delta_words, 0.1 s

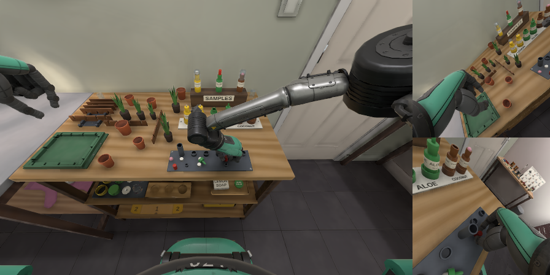R 75 433 285, 0 100 -1, 96 0 28, 2, tips 15 34 124, 16 59 125, 6 44 73, -10 40 64, -21 40 58. L -370 191 260, 0 100 0, -18 0 -98, 11, tips 14 -29 124, 15 -66 125, 7 -43 74, -10 -40 66, -21 -39 60. Base. Head 0 42. Camera 465, 0 75 66, 100 0 0

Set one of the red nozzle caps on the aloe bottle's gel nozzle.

R up 33 away 5 ccw 6 close 2t501507498i500495499m500500497r500500497l501500498 L right 0 close 1t500500500i500500500m500500500r500500500l500500500 B500500500
